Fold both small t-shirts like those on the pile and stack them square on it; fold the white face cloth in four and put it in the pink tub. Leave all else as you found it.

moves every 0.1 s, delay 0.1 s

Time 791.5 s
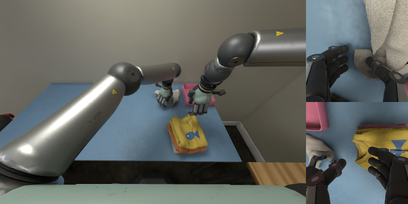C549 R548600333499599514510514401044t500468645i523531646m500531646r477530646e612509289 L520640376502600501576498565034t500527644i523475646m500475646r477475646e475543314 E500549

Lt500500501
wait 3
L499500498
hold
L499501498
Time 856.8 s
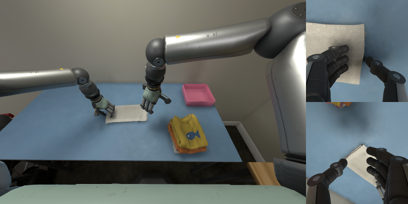C549 R495606339494600507442502418038t500471645i523527647m500527647r477527647e569513314 L421642351509600501401509493034t500526645i523475646m500475646r477475647e376536295 E500549

L501501499
Li500499500r500499500
Lm500499501
L501501499
Li500499501
L501501499500501501500
Lm500498500
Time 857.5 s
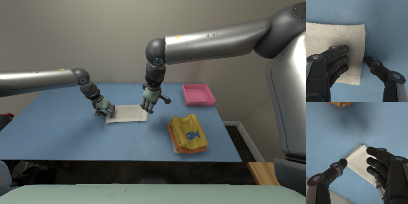C549 R495606339494600507442502418038t500471645i523527647m500527647r477527647e569513315 L421642351509600501401509493033t500526645i523476646m500476647r477476646e376537295 E500549

Li500498501
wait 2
Lm500498501r500498501
hold
Lt500497500i500502500m500502500r500503500
Lt500497499m500501500r500501500
Lt500492498i500504499m500503499r500504499
Lt500498500i500502500m500502500r500502500
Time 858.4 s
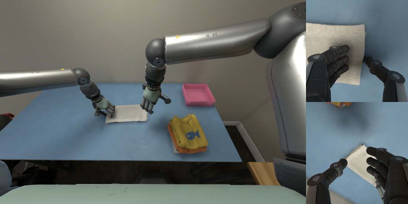C549 R495606339494600507442502418038t500471645i523527647m500527647r477527647e569513315 L421642351509600501401509494031t500525645i523476647m500476646r477476647e376537296 E500549

Lt500496500i500505500m500504500r500505500
Lt500498501
L499502499m500504500
Lt500497499m500501500
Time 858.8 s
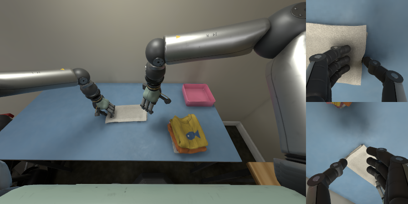C549 R495606339494600507442502418038t500471645i523527647m500527647r477527647e569513315 L422642351509600501401509494024t500521644i523479647m500479646r477479647e376537296 E500549

Lt500491497i500505499m500504499r500505499
L499502498t500487495i500507498m500506498r500507498
Lt500488496i500507498m500507499r500507498
Lt500490496i500506498m500506499r500506498
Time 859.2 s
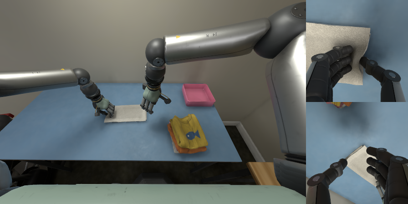C549 R495606339494600507442502418038t500471645i523527647m500527647r477527647e569513315 L422642351509600501401509494013t500513642i523484646m500483645r477484646e376537296 E500549

Li500506499m500506499r500505499
Lt500493497r500505499
Lt500494498m500505499
Li500503499m500505499
Lt500494498i500503499r500503499
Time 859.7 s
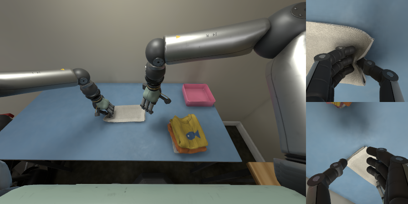C549 R495606339494600507442502418038t500471645i523527647m500527647r477527647e569513315 L421642351509600501401509494006t500508641i523488645m500485645r477489644e376537296 E500549

Li500504499m500506499
hold
Lt500494498r500503500
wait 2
Lt500493497i500503500m500507499r500504499
R502499500 L500500499
R505499501500499501500 L501497499500500499500
R509499501500497501500 L502492499i500504499m500508498
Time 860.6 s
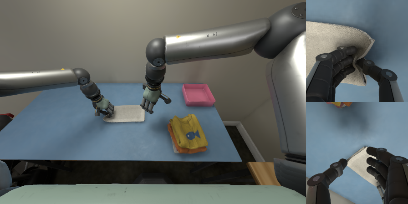C549 R496606340493600507443502418038t500471645i523527647m500527647r477527647e569513315 L422642351509600501401509494005t500508642i523490645m500485646r477491645e376537296 E500549

R512499501500497501500 L503487499500500499500t500492497r500503499
R514499502500497501500 L505484499500500498500
R515499503500497501500 L505483499r500503499
R516498504499496501500 L505482499500500499500i500503499m500508498
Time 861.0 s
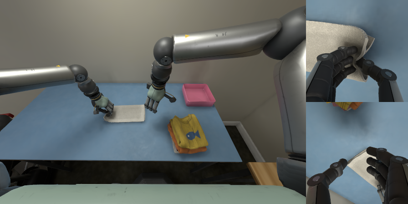C549 R501606341492599507446501416038t500471645i523527647m500527647r477527647e574514314 L423637351512599501401512494004t500507642i523492645m500486646r477492645e375535294 E500549

R518498504499496501500 L506482500500500498500
R520499504500497501500 L507483500499500499500t500492496r500503499
R520499504500497501500 L508484499499501501500m500509497
R521498505500497501500 L510484499500501502500
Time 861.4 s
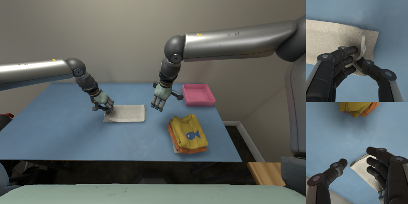C549 R508605343490599505451500413038t500471645i523527647m500527647r477527647e582514312 L425629351513599500401513494004t500507642i523492645m500486646r477492644e375532293 E500549

R523498505500497501500 L512484499500500503500
R523498505500497501500e516499493 L513484500e512488508
R523498505500497501500e515498493 L514484500500500502500
R522498505500497501500 L514486500500500503500
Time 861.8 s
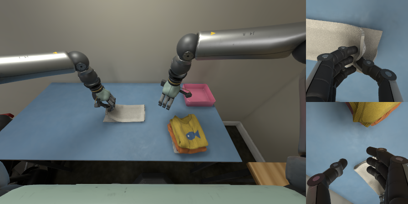C549 R517605346488599505455499411038t500471645i523527647m500527647r477527647e589515309 L430623351510599500401510494004t500507642i523492645m500486646r477493644e378528295 E500549

R522499505500497501500 L515488500500500503500
R522499505500497501500 L516491500500500503500
R522498505500496500500 L515493500500500504500
R521498504500496500500 L515493500500500506500t500491496
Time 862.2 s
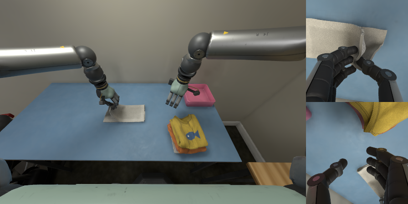C549 R527605348486599504460498409038t500471645i523527647m500527647r477527647e597515305 L436619352505600500400505494004t500507642i523492645m500486646r477493644e383525299 E500549

R520498504500497501500 L516494500500500506500
R519499504500497501500 L517495500500500506500i500503499e527486513
R518499504500497501500 L518495500500500506500e529484512
R515498503500497501500 L517495500500500506500e528489512
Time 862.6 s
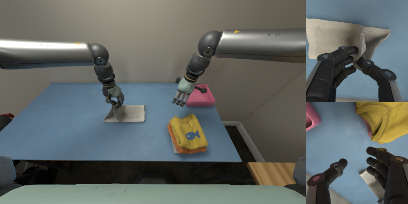C549 R535604351485599503465497406038t500471645i523527647m500527647r477527647e602516302 L443616352496600500400496494004t500508642i523493645m500486646r477493644e393520304 E500549

R513498503500497501500 L516497500499500505500e528492512
R511499502499497500500 L517499500499500505500e531489511
R510499502499497500500 L517501500500500506500e533491511
R507499501500497501500 L517503500500500506500e532497511
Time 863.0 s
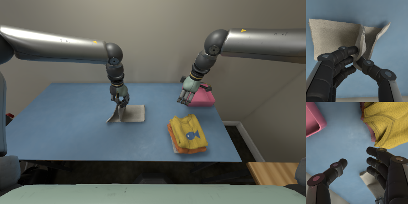C549 R541604352484599501469496405038t500471645i523527647m500527647r477527647e605516300 L450616353488599499401488494004t500508643i523493645m500486646r477493644e405515309 E500549

R504499500500497501500 L518505500500500506500e531502511
R502499500500497501500 L518507500500500506500
L517508500500500505500e532503510
L514507499500500505500e532500507
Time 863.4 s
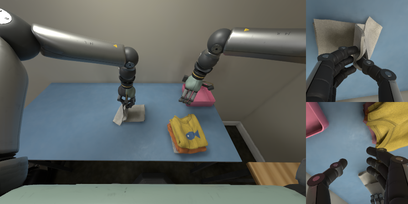C549 R542603353482598500473495404038t500471645i523527647m500527647r477527647e606517299 L458618353479598499402479494004t500508643i523493645m500486646r477493644e418514313 E500549

L511505499500500506500e531499505
L507503500500500504500e524500503
hold
L500499499
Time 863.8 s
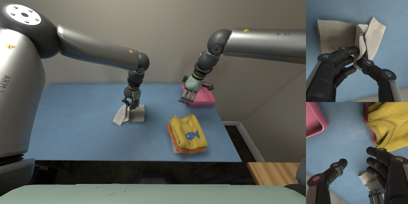C549 R542604353482598500473495404038t500471645i523527647m500527647r477527647e606517299 L462621353472596498404472495004t500508643i523493645m500486646r477493644e430514315 E500549

Lr500503499
hold
hold
hold
R498499498 L498500499
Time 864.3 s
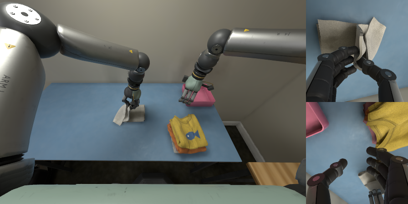C549 R542604353482598500473495404038t500471645i523527647m500527647r477527647e606517299 L462621353473596498404472495004t500508643i523493645m500486646r477494644e430514315 E500549

hold
hold
L499499499
hold
L500499499500500501500
